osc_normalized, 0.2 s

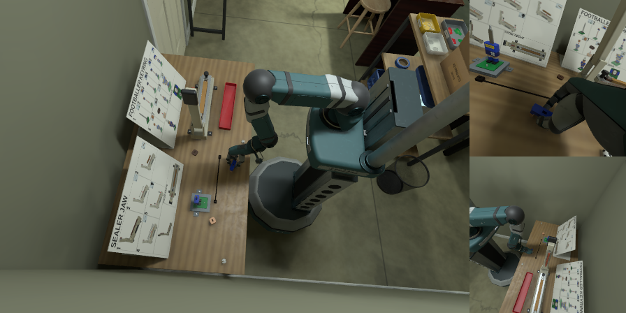R 414 129 854, 7 37 -93, 98 -19 0, 5, tips 15 32 124, 16 61 125, 7 44 67. Base. Camera 422 592 1987, -1 -41 -91, -99 -15 7

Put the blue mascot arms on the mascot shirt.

[0.017, 0.015, 0.162, 0.000, 0.000, 0.007, 1.00, 0.000, 0.000, 0.000, 0.000, 0.000, 0.000, 0.000, 0.000, 0.000, 0.000, 0.000, 0.000]
